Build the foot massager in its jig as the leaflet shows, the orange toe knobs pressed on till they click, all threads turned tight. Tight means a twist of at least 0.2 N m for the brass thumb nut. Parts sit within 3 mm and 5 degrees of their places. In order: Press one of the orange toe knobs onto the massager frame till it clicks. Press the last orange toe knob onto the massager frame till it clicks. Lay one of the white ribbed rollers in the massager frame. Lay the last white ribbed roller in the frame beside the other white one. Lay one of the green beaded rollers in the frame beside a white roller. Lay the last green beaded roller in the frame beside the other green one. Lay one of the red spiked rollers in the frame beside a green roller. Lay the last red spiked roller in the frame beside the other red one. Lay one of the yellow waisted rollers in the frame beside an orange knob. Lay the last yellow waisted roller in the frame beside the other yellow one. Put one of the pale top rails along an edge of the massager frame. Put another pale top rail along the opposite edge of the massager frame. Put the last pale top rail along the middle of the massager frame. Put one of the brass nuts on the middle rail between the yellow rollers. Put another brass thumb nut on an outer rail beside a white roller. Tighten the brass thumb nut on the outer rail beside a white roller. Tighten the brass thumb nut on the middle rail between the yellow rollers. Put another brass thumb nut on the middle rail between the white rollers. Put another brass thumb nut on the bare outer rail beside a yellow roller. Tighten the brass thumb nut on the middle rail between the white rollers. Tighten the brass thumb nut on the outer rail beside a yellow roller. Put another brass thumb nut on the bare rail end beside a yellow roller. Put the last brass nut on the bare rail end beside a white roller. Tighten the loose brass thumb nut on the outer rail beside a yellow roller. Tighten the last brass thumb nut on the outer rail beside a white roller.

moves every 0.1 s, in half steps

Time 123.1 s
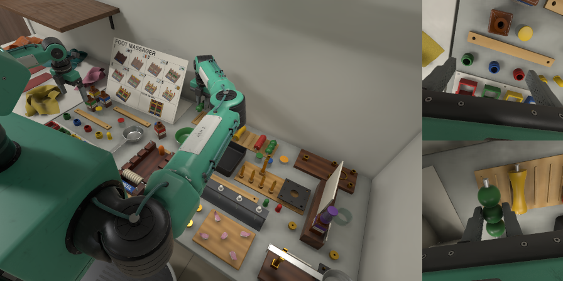C546 R500675466500600500586500449030e518603375 L357665460500600500592500462110e287618400

R480418462498482501500
R459438433499466498500e549454471
R446460407499454498500e556458465
R437478394497446500500e552470463
R432492388497442500500
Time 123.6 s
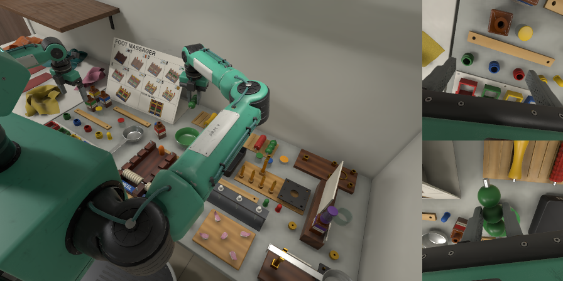C546 R489657449501600500597499478030e531591367 L357665460500600500592500462110e287618400

R429498387496442498500
R431498389494444499500e523492481
R429498387494444499500e516492487
R431498389497444500500e511494491
R431500389496444501500e506496495
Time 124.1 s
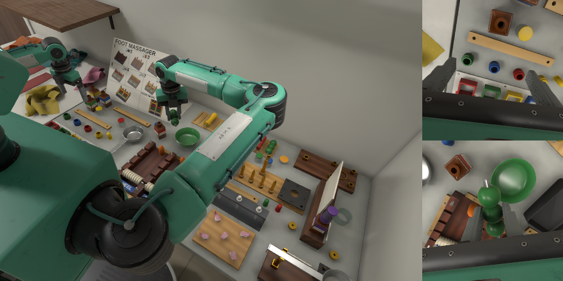C546 R472657423504600498597497524030e538588361 L357665460500600500592500462110e287617400

R431502389496442501500e496492501
R431502389494442499500
R432506390494444499500
R435514393496446501500
R440534404496452501500
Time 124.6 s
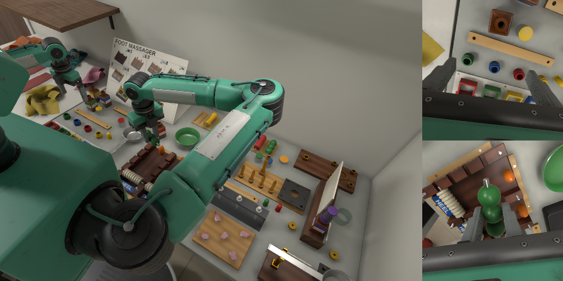C546 R453659393506600497570498572030e536588363 L357665460500600500592500462110e287618400

R449552418496460501500e469528528
R465570444496472501500e472538525
R481578467498484501500e481548518
R492568483498492501500e489544512
R499544493
